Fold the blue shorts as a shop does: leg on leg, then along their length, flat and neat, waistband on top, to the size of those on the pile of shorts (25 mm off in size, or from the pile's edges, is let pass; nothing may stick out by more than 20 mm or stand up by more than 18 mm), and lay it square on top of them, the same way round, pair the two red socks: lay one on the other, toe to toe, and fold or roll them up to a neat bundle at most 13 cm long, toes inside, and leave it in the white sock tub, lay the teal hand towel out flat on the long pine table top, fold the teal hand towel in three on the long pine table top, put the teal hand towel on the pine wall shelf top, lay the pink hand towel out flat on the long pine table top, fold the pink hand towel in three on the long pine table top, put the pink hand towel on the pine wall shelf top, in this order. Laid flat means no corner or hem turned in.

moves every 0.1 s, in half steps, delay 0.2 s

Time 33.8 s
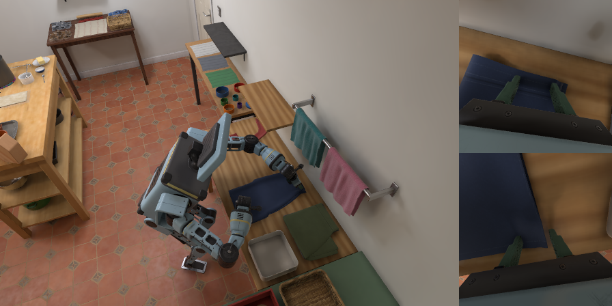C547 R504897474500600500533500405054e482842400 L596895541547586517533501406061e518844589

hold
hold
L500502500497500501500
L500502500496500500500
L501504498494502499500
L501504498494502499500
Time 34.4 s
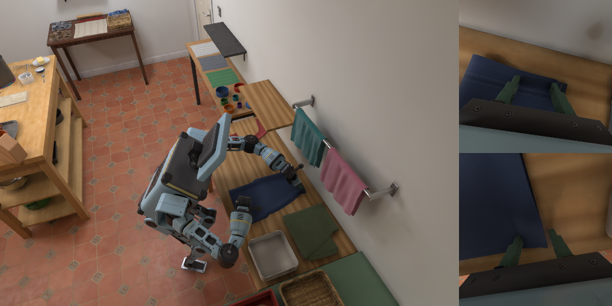C547 R504897474500600500532500405054e481842400 L596895540548587515533499405061e518845589

L502504501495500497500
hold
L501504498500500500507
L503504495
L504504493499500502510
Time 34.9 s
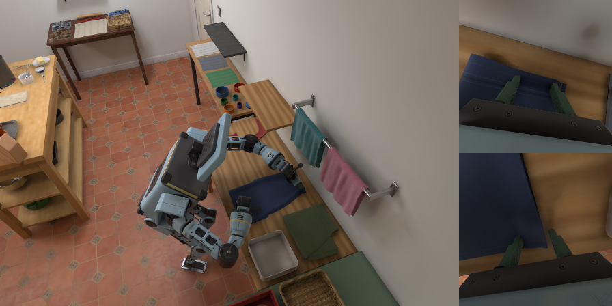C547 R504897474500600500532500405054e481842400 L597895540549586513532496405068e518845590

L503506495
L503506495500500500506
L504504493
L503504495500500500506
L504506493
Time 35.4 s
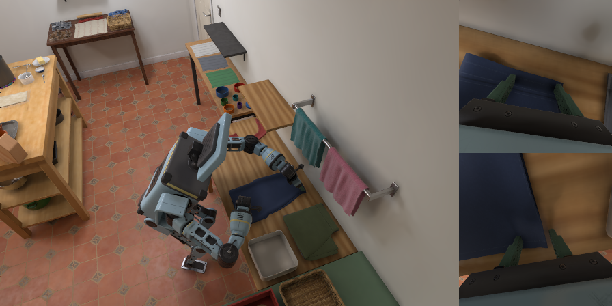C547 R504897474500600500532500405054e481842400 L597895538548586513532497405085e518845588

L504506493499500502506
L502504492
L503504495498500499506
L504504493498500499500
L504506493500500500506
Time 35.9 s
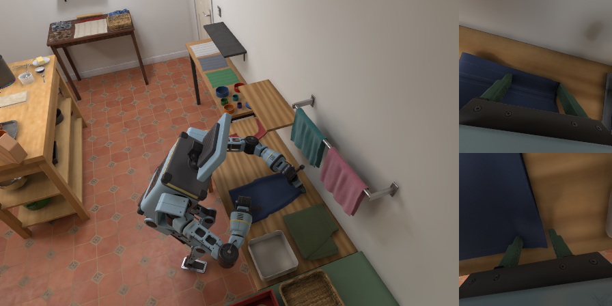C547 R504897474500600500532500405054e481842400 L598895537548587513532497405098e519845586

L504506493
L503504495
L502504496497500501500
hold
hold
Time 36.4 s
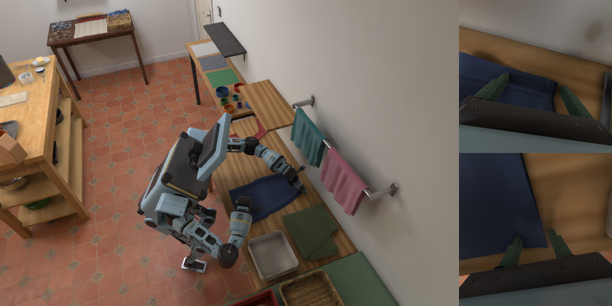C547 R504897474500600500532500405054e481842400 L598895536548587514532498405104e519845584

R501482498 L499488497
R501462498498500499503 L497470496500500500496
R502442501 L491452495502500501500
R503430504500500500506 L481442492501500503494
R512426504 L465440489500500504500
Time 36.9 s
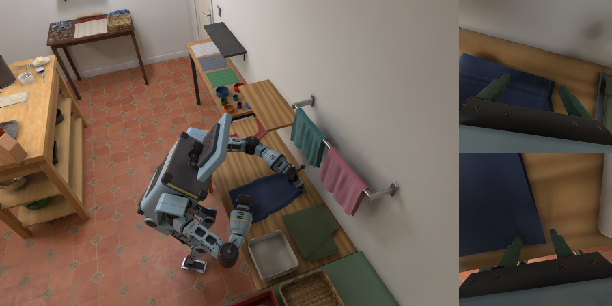C547 R504888474501600500532499405062e482838400 L597888535547587515532499405094e520842584

R520432504500500500503 L453446482500500504496
R522446505 L450458478
R520460504 L457472482499498502500e501486507
R512480502 L476484490
R504494500 L493496496499500502500
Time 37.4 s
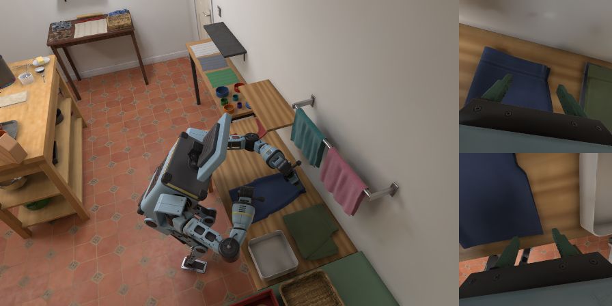C547 R509873475501600500532500405065e485830402 L586876531545588514533499406090e520838588

L498502499
R500500500
hold
B501498502
B503493505
B506488509
